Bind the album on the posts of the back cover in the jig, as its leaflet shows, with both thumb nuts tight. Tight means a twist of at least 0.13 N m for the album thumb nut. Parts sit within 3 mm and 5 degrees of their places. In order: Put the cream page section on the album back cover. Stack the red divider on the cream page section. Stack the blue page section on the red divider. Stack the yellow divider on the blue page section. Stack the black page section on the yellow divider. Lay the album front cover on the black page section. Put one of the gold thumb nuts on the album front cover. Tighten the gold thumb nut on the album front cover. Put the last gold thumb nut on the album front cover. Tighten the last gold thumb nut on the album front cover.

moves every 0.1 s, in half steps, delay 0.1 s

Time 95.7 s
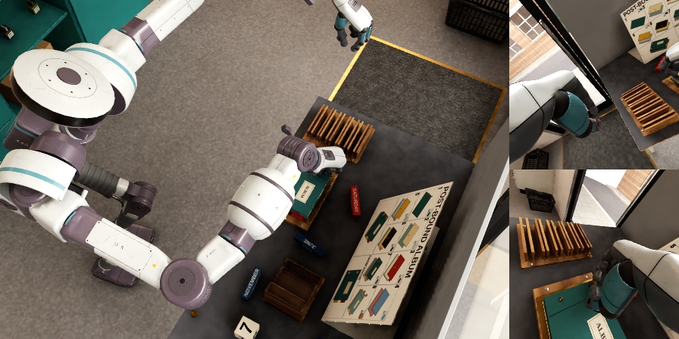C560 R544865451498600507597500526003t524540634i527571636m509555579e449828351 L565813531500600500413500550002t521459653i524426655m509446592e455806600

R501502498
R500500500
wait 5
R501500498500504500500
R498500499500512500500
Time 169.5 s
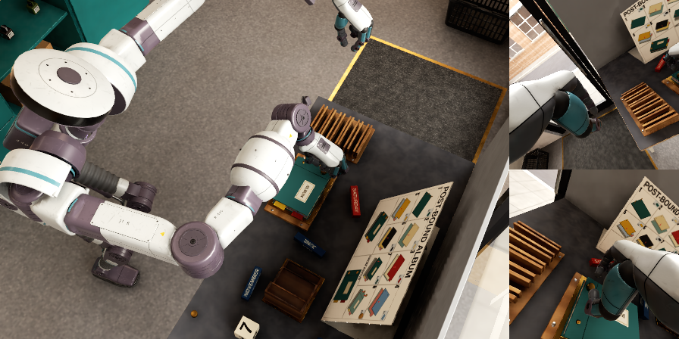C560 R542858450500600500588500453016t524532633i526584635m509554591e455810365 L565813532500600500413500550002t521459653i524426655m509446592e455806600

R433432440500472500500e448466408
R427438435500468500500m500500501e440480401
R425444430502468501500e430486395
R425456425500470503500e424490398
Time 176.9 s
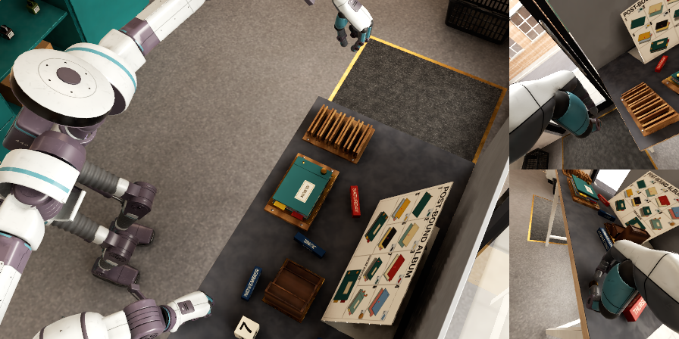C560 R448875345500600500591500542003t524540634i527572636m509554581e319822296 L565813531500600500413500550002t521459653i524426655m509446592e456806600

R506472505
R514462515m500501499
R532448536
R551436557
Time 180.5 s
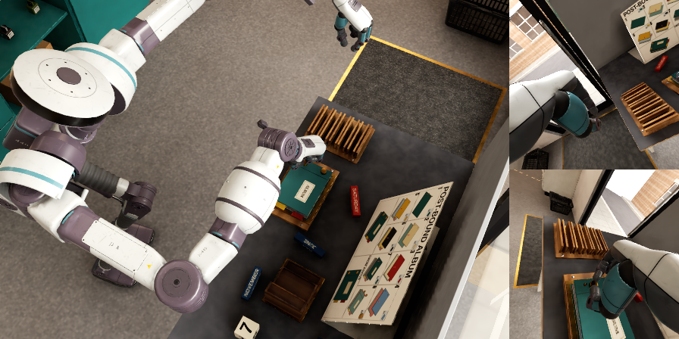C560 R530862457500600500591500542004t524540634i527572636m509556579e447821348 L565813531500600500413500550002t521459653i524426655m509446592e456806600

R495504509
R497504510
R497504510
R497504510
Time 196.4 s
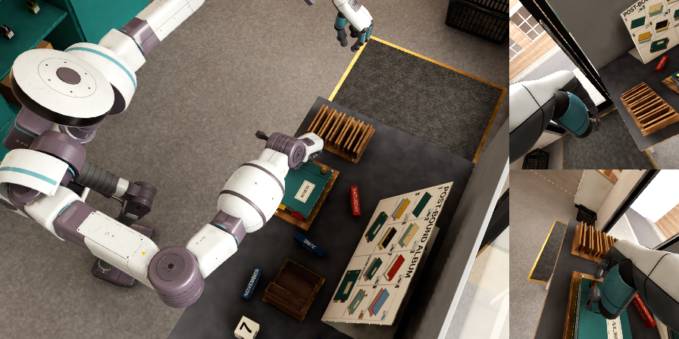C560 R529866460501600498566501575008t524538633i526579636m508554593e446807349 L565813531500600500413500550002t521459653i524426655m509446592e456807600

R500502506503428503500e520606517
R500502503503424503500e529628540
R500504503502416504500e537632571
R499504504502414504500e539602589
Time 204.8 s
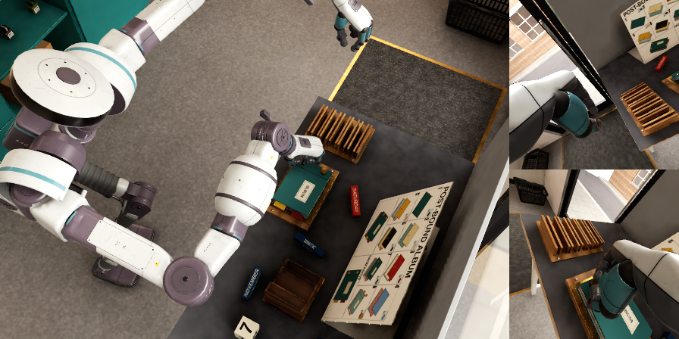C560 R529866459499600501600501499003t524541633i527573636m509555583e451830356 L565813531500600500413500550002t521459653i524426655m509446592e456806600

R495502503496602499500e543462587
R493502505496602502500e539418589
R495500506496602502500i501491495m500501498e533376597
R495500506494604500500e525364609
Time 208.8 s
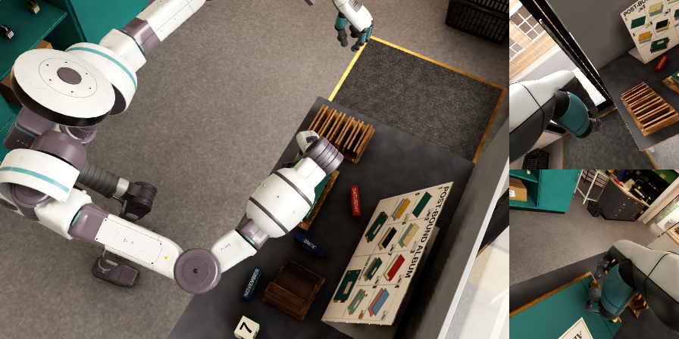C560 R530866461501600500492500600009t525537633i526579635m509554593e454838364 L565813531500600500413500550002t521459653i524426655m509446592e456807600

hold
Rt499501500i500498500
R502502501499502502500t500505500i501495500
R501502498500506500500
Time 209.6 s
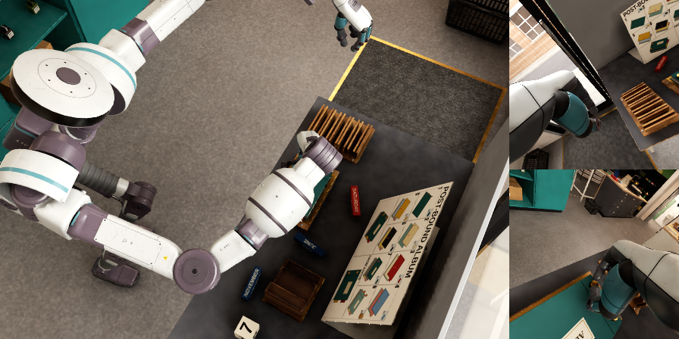C560 R529866461500600499501501600004t524538633i527572636m509554593e454837362 L565813531500600500413500550002t521459653i524426655m509446592e456807600

R501502496500550500500t501505498i500499498m500500497
R501500496500572500500t501505499i501497499m500500496
R500500494501584498500i500497499m500500496e472476444
R498500496501584498500m500500497e477482456
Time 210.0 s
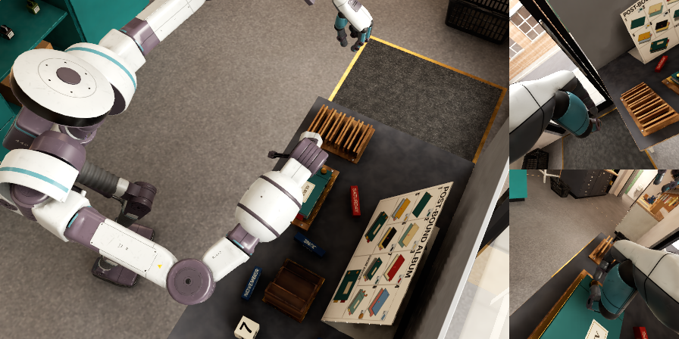C560 R529866460499600499545501589003t524540633i527573635m509554589e449835353 L565813531500600500413500550002t521459653i524426655m509446592e456807600

R498502496500584497500
R498502499498584499500i501495498m500500498
R498502499498586499500
R497502497498590499500t501505498m500501497
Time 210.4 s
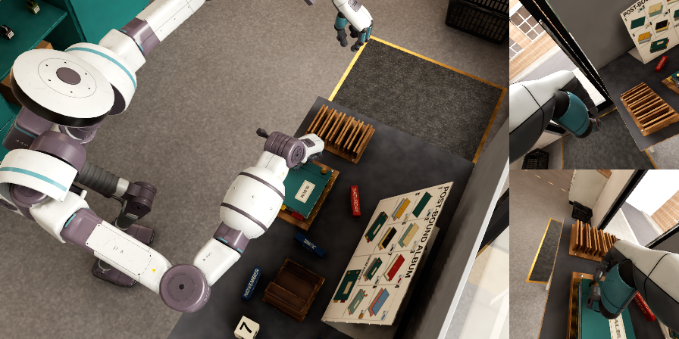C560 R529866459499600500588501548003t524540633i527572635m509554586e448831350 L565813531500600500413500550002t521459653i524426655m509446592e456807600

R497502497498594499500i501494497
R496502499498598499500t501506497m500500497
R494502500497602497500e538484572
R496502502496604499500t500507497i501493496m500500497e542464583
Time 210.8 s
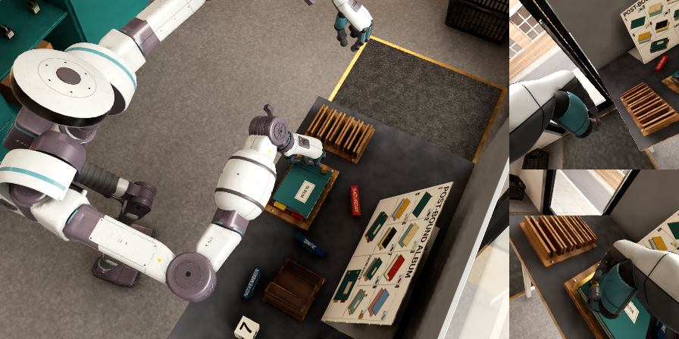C560 R528866459500600502598501481003t524540633i527572635m509555583e453829360 L565813531500600500413500550002t521459653i524426655m509446592e456806600

R495500503494604500500e539416589
R495500503496602502500t501508497i502492496m500501498e534378598
R496500505494602500500e523364605
R496498505496604502500e517374618
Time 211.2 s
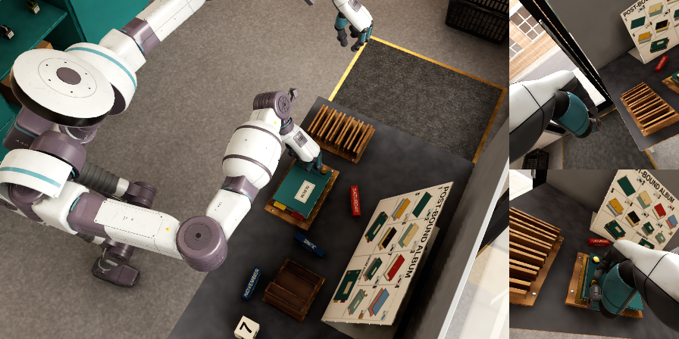C560 R528866459500600502560501420003t524541633i528573635m509556580e460808378 L565813531500600500413500550002t521459653i524426655m509446592e456806600

R496498505496604502500e510398620 Le500498500
R499498504496604502500m500500499e511458604
R499498504497604500500e511488594 Le500500500
R499498504499578502500e505490568
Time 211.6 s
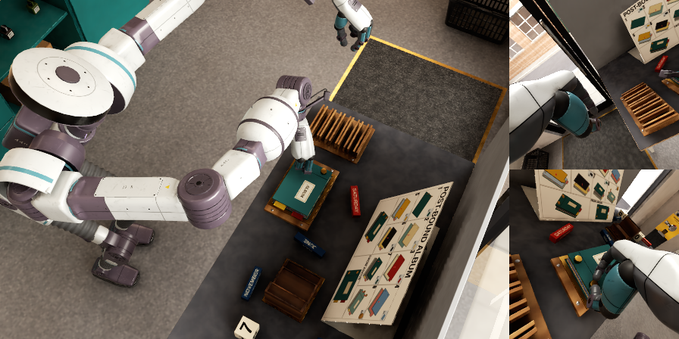C560 R527866460501600501490501400003t524541633i528573635m509556579e462796399 L565813531500600500413500550002t521459653i524426655m509446592e456806600

R500498503499538502500
R499498502
hold
hold
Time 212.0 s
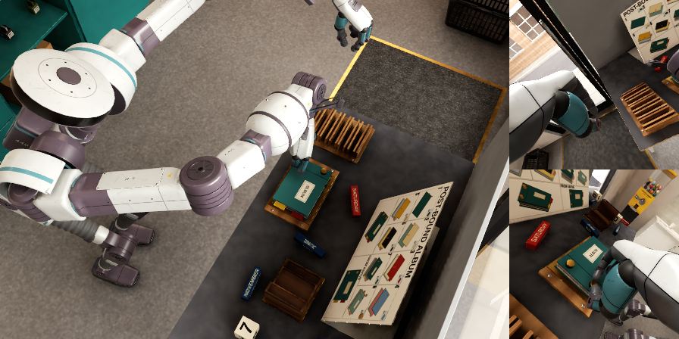C560 R527866460500600500474500404003t524541633i528573636m509556579e462795403 L565813531500600500413500550002t521459653i524426655m509446592e456806600

R500498500499490502500t501506498i500494497
R498498499500480500500t500502499i500498499e499498486
R498498499500470500500t500499500i501500500e500506476
R498500499500458500500i501501500
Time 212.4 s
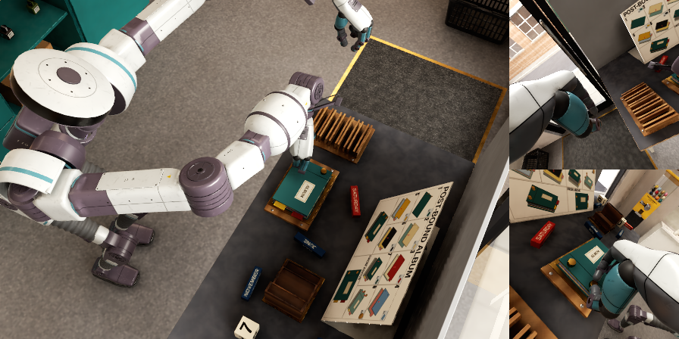C560 R527866460500600500486500401003t524540633i528573636m509556579e462795401 L565813531500600500413500550002t521459653i524426655m509446592e456806600

R501500498500430500500t500499500i500502500e488476453
R503500497500404500500t500498500e477450435
R503498497501390498500t500496500i500503500e468446414
R501500496503386500500t500497500i499505500m500499503e468478393
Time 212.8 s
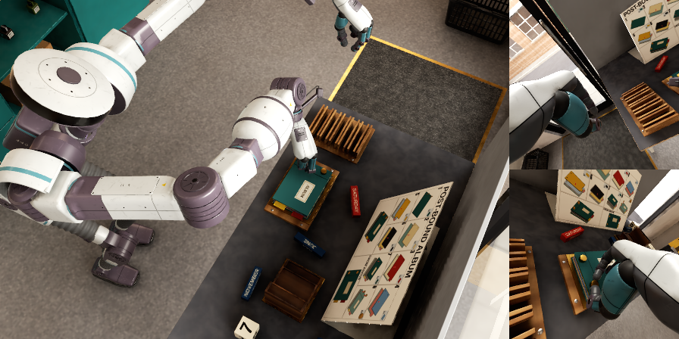C560 R528866459500600499546499411007t524538633i528575636m509556579e458788389 L565813531500600500413500550002t521459653i524426655m509446592e456806600

R504498495503386500500t500499500i499504500m500499507
R505502497503388500500m500498509
R505502497503390500500m500500508e460520387
R504502498504392501500m500500506e458524393
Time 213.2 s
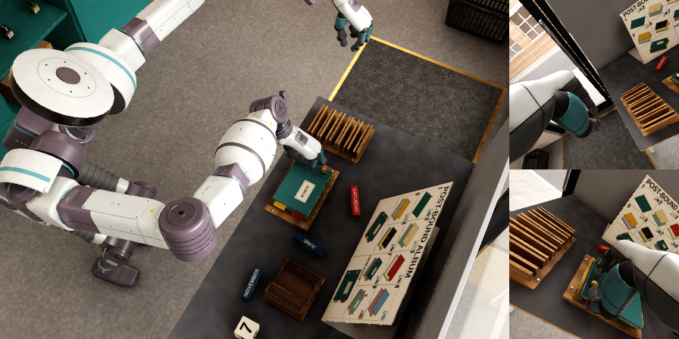C560 R528866459499600498596500472009t524537633i527579636m509554589e451790367 L565813531500600500413500550002t521459653i524426655m509446592e456806600

R503498500506400500500
R504496501506410500500m500500502e470536427
R503500500504418501500i499500500
R506500500504426501500e487538460
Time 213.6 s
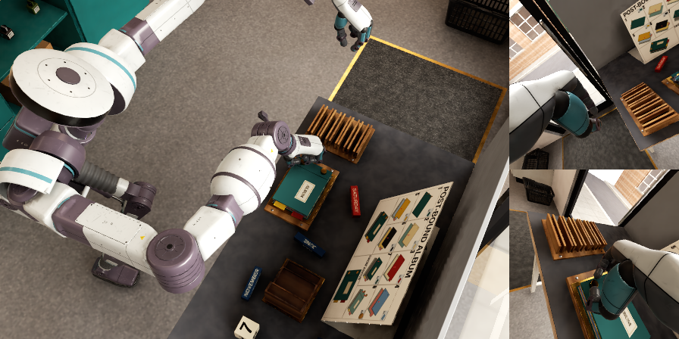C560 R529866459500600498593501537009t524537633i526579636m509554592e446796352 L565812531500600500413500550002t521459653i524426655m509446592e456806600

R504502501504430501500
R503502503504430501500m500500501
R502502501504430501500
R503500503503430503500e516600503
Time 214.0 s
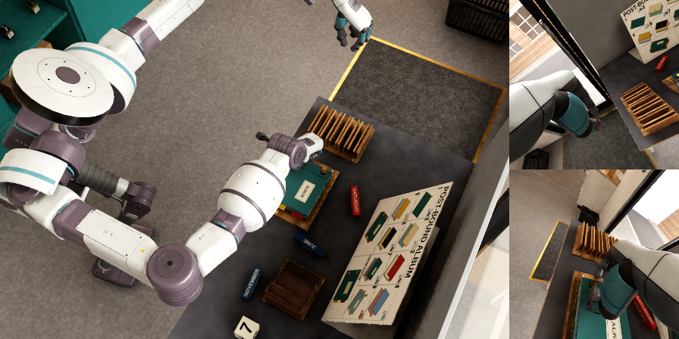C560 R529866460501600499563500577009t524537633i526579636m509554593e446806349 L565813531500600500413500550002t521459653i524426655m509446592e455806600

R502500504503430503500e524624521
R500504506502424504500e530636545
R502502504502414504500e537630577
R498504506502418504500e538608591
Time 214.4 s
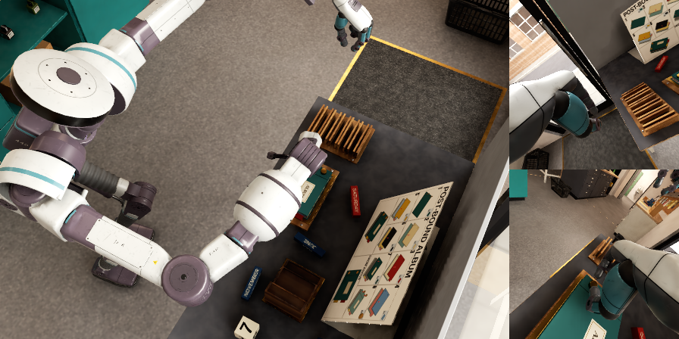C560 R530865460501600500514500599009t524537633i526579636m509554593e452832357 L565813531500600500413500550002t521459653i524426655m509446592e456806600

R499504504500450503500
R499502502499482502500
hold
hold
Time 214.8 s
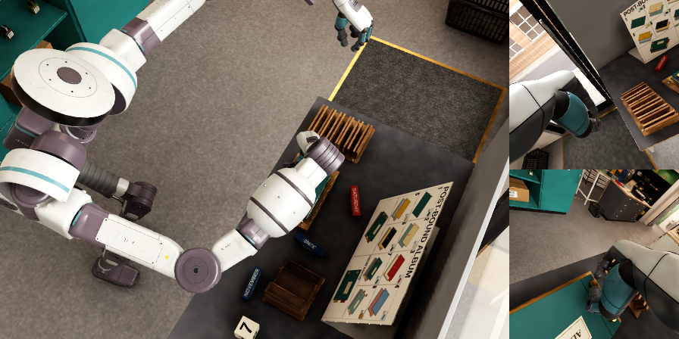C560 R529866461501600500491500600009t524537633i526579636m509554593e454839364 L565813531500600500413500550002t521459653i524426655m509446592e456806600

hold
hold
R502502501
R500502503
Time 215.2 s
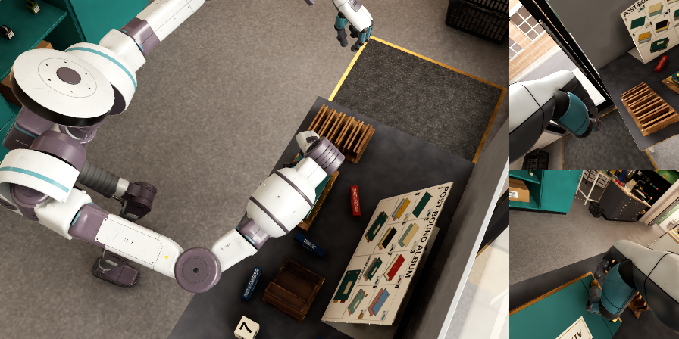C560 R530866461500600500492500600009t524537633i526579636m509554593e454839364 L565813531500600500413500550002t521459653i524426655m509446592e456806600

hold
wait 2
R501500498500502500500t500502500i500497500
R501500498500506500500t501500500i501494500
R501500498500508500500
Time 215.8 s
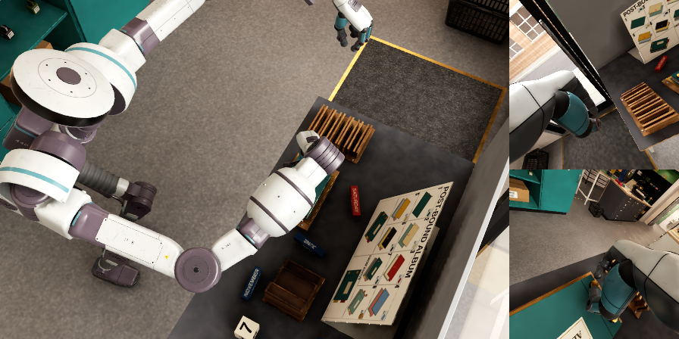C560 R530866461500600500493500600007t524538633i526577636m509554593e454839364 L565813531500600500413500550002t521459653i524426655m509446592e456806600

R500500500500510500500t500499500i501494500
R500500500500518500500i501495500
R501500498500528500500i500497500
R501500496500552500500t500504499i500498498m500500499
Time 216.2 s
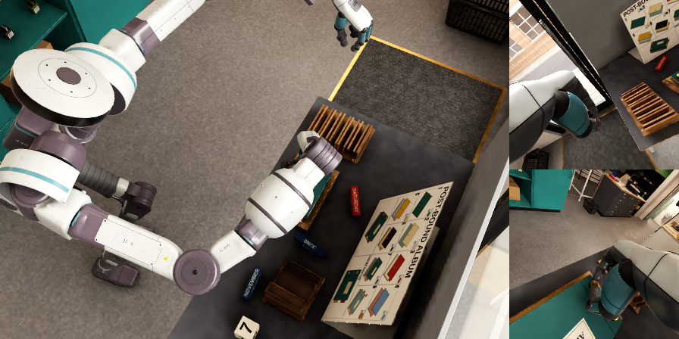C560 R530866461500600500503500600005t524537633i527571636m509554593e453839361 L565813531500600500413500550002t521459653i524426655m509446592e456806600

R500502494500576500500i500498498m500500497
R498500493500586500500t501506499i501496498m500500496
R500502494498588499500t501504499m500500496e477492459
R498502496500586497500m500500497
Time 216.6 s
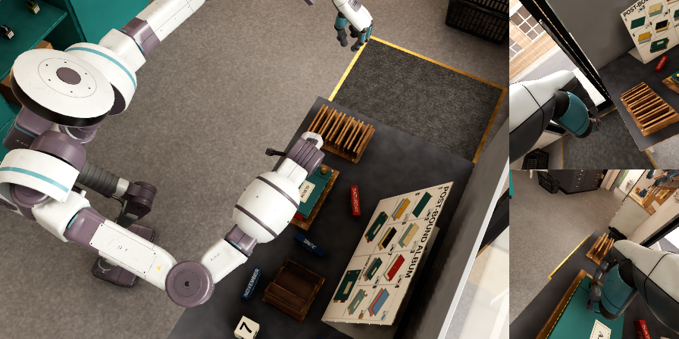C560 R530866460499600500553501585003t524539633i527571636m509554590e448837352 L565813531500600500413500550002t521459653i524426655m509446592e456806600

R498502496500586497500m500500498
R497502497498586499500m500500498
R497502497498592499500
R496502499498596499500
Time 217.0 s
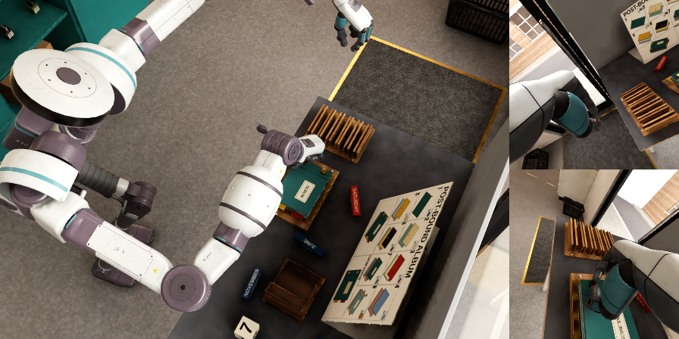C560 R529866459499600500592501539003t524539633i527571636m509554587e449834352 L565813531500600500413500550002t521459653i524426655m509446592e456806600

R494502500497600497500e533482557
R494502500496602499500
R495502503496602499500e542456583
R493502505496604502500e539408586
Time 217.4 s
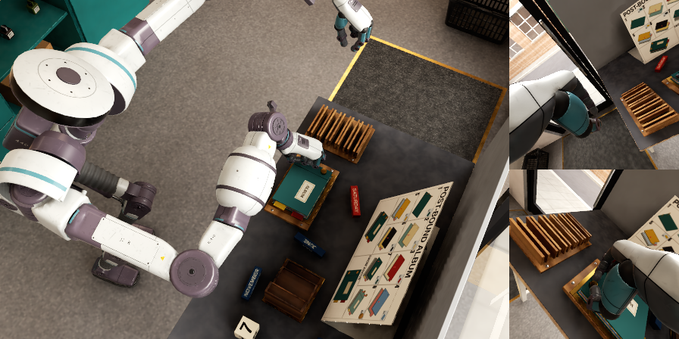C560 R529866459500600502595501469003t523539633i527571636m509554586e456830365 L565813531500600500413500550002t521459653i524426655m509446592e456806600

R495502506494604500500e536374597
R496500505494604500500e526366604
R498500506496602502500e517376609
R498500506496604502500e511402613
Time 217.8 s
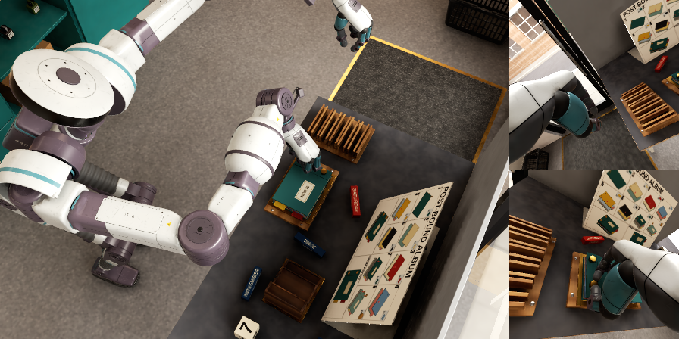C560 R528866459500600501549501413003t523540633i527572636m509554586e461805384 L565812531500600500413500550002t521459653i524426655m509446592e456806600

R498498506496604502500e512448608
R499498507496600502500t502504499i501494497m500500498e506464600 Le500496500
R500498506499570502500i501493497e503470571
R502498504499532502500t502505499m500501498
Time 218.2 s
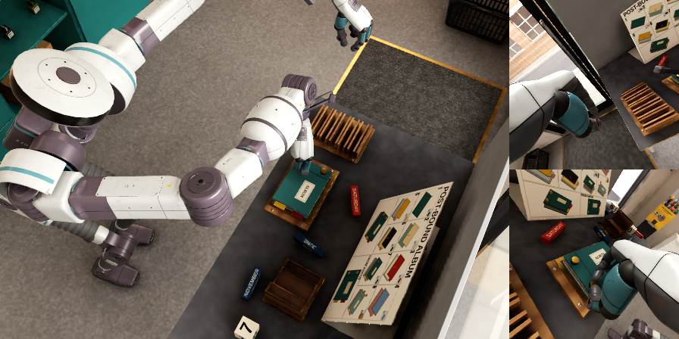C560 R527866460500600500480500402003t524540633i527572636m509554585e462795402 L565813531500600500413500550002t521459653i524426655m509446592e456806600

Ri501492496m500501498
Rt501505498i501491495m500501498
Ri501492496m500500498
R502500501500492500500t501502499i501497498m500499500
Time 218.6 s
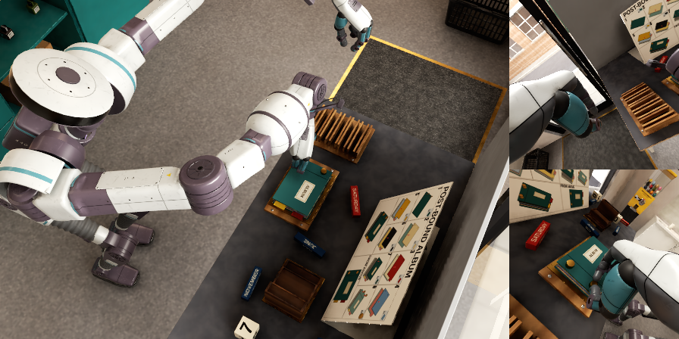C560 R528866460500600500474500404003t524540633i527572637m509555583e462795404 L565813531500600500413500550002t521459653i524426655m509446592e455806600

R502500501500482500500t500499500i501500500m500500501e499500489
R502500501500470500500i500501500e500510476
R500500500500462500500t500498500i500501500m500500501
R501502498500436500500i500501500e495502451
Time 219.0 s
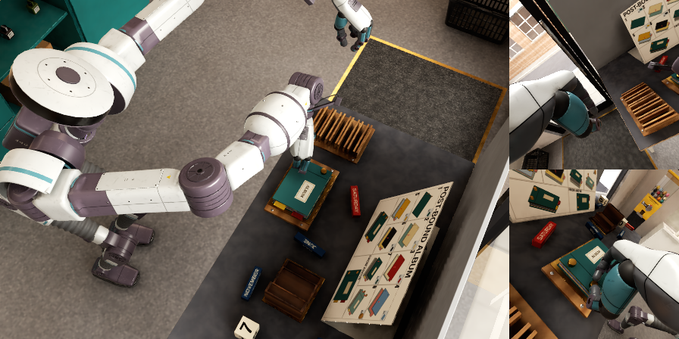C560 R528866460500600500489500401004t524540633i527573637m509555583e462796399 L565813531500600500413500550002t521459653i524426655m509446592e455806600

R503502497500408500500t500497500i500502500e487498423
R501502496500392500500t500496500i499506499m500500502
R503498497501388498500t500498500i499507498m500500505e470478397
R504496498503386500500t500500501i499504499m500500507
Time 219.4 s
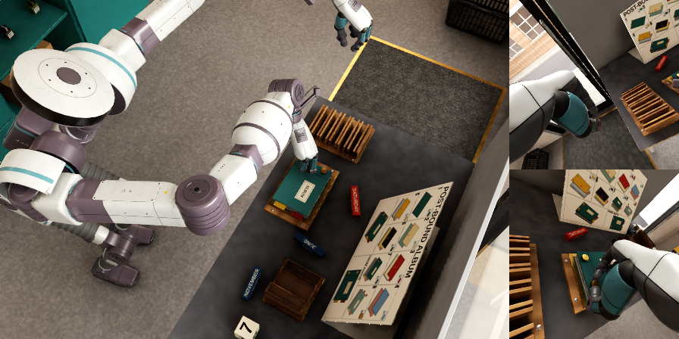C560 R528867459499600499551500414010t524536633i526578636m509555585e458794383 L565813531500600500413500550002t521459653i524426655m509446592e456806600

R503498497503386500500t500502501i499500500m500500506e460496387
R503502497503388500500t500502500i500499500
R504500498504390498500i500499500m500500502e457518394
R504502498504398501500
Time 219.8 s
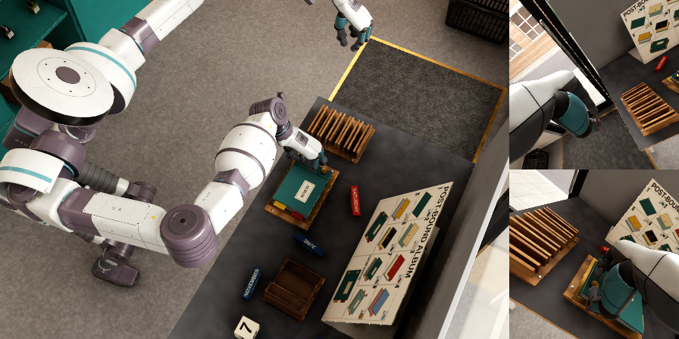C560 R529866459499600498597500477009t524538633i526580635m509554592e451794362 L565812531500600500413500550002t521459653i524426655m509446592e455806600

R504500498504408501500e468532427
R504498501504414501500
R504498501506420500500
R503502500504426501500e491542471
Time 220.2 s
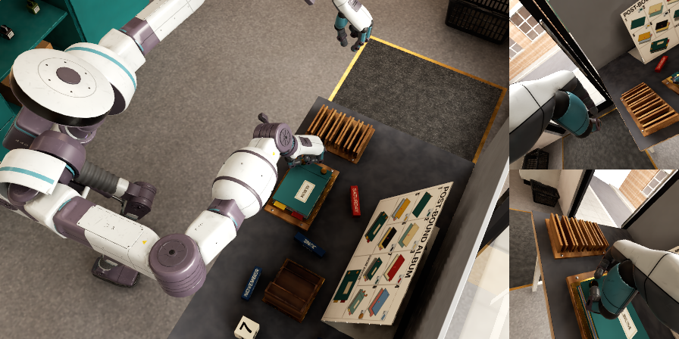C560 R529866460500600498591501542009t524538633i526579635m509554592e446801350 L565812531500600500413500550002t521459653i524426655m509446592e455806600

R504502501504430501500
R503500503503430503500
R502500504503428503500e515584507
R502500504503428503500e523610525
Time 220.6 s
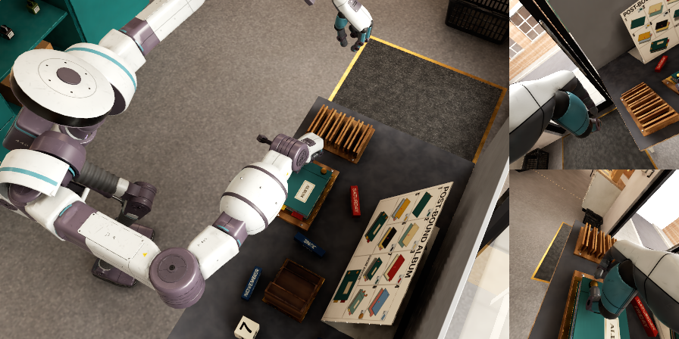C560 R530866460501600498559501581009t524538633i526579635m509554592e447813349 L565813531500600500413500550002t521459653i524426655m509446592e456806600

R500504503503424503500e531632547
R500504503502414504500e537628577
R498506506502418504500e538592585
R498502506500450503500
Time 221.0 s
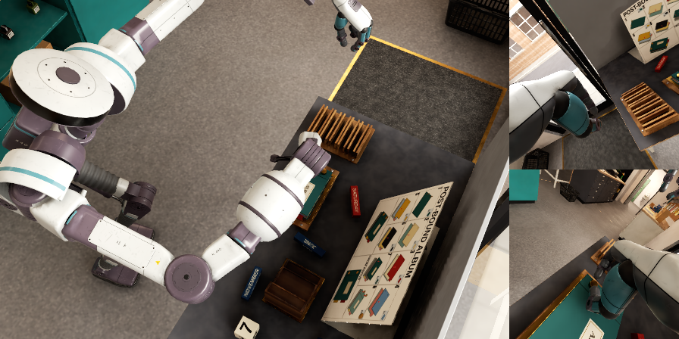C560 R530866460501600500506500600008t524538633i526579635m509554592e453837361 L565813531500600500413500550002t521459653i524426655m509446592e455806600

R499498502499482502500
hold
hold
hold
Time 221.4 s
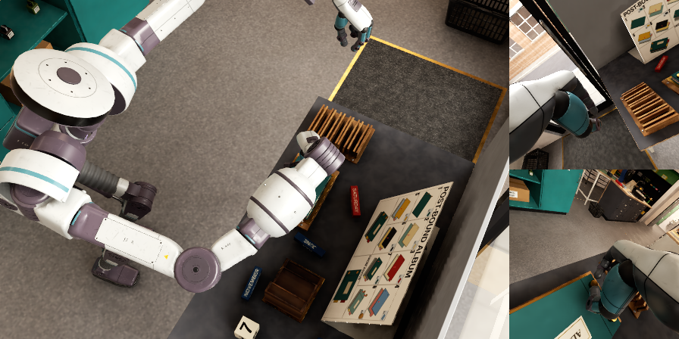C560 R530866461501600500491500600009t524538633i526579635m509554592e454837364 L565812531500600500413500550002t521459653i524426655m509446592e456806600

R502502501499504502500t500499500i500499500
R499502502499506502500t500503500i501496500
R497500500500508500500t500504500i501495500
R498500499500510500500t500499500i500495500
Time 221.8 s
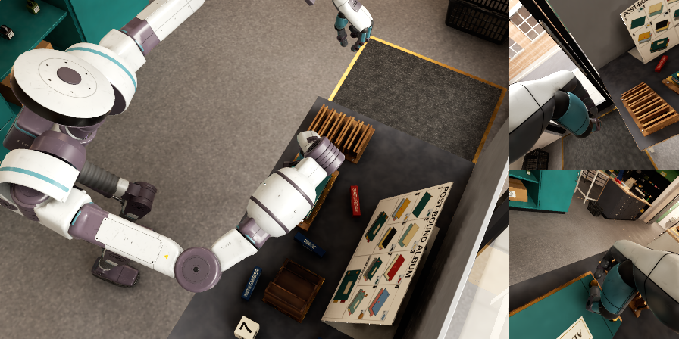C560 R530866461500600499494501600007t524539633i527577636m509554592e454837363 L565813531500600500413500550002t521459653i524426655m509446592e456806600

R500500500500518500500i500495500
R500500500500528500500i500495500
R500500497500550500500i500498500
R501500496500572500500t501504499i501498498
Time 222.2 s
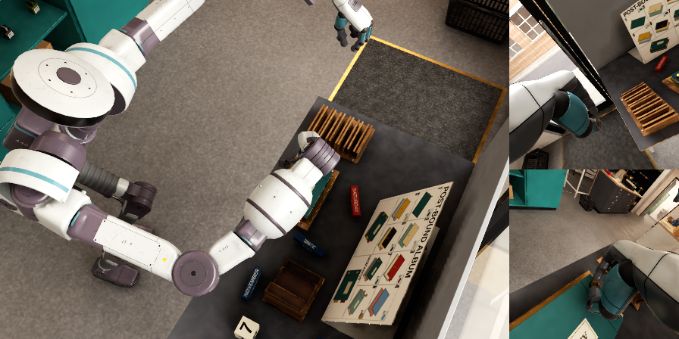C560 R529866461499600499511501599005t524537633i527571636m509554592e452837359 L565813531500600500413500550002t521459653i524426655m509446592e455806600

R501500493500584497500t501505499i501498498m500500497
R500500494500584497500t501505499i501497499m500500496
R498502496500584497500i500496499m500500496e484488473
R498502496501584498500t500504499i500495498m500500496
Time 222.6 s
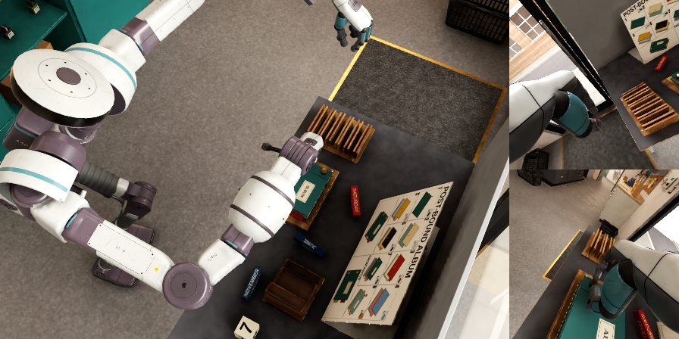C560 R529866460499600499563501577003t524539633i528572635m509555589e448833350 L565812531500600500413500550002t521459653i524426655m509446592e456806600

R498502496500586497500m500500496
R497502497498590499500t501505498i501494497
R497502497498594499500i501493497m500500497e524478536
R496502499498598499500t501507498i502492497m500500497
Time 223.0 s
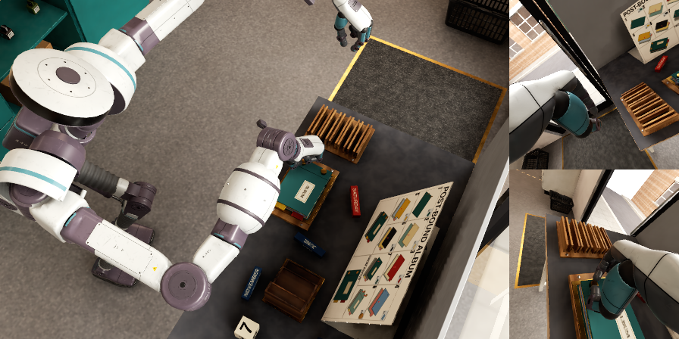C560 R529866459499600501597501525003t524540633i527572636m509555585e450830353 L565813531500600500413500550002t521459653i524426655m509446592e455806600

R494502500496602499500
R493502502496604499500t501508497i502491496m500501498e543464587
R495502503496604502500e539414589
R493502505496602502500t501508496i501491495m500501497e534374598
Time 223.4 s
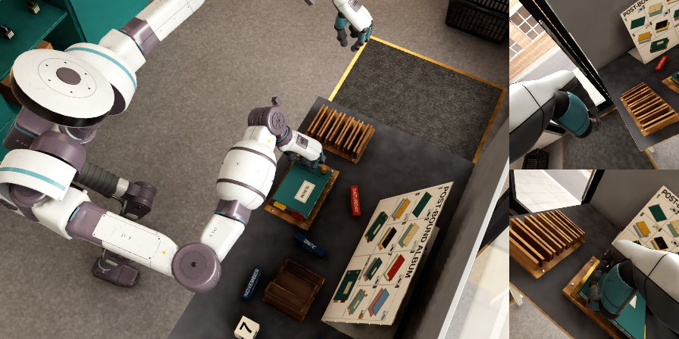C560 R528866459500600502589500455003t524540633i528572636m509555582e457822368 L565813531500600500413500550002t521459653i524426655m509446592e456806600

R495502506494602500500e525366606
R496500505494604500500e517374618
R498500506496604502500e512400618 Le497496500
R498498506499604502500e512458603
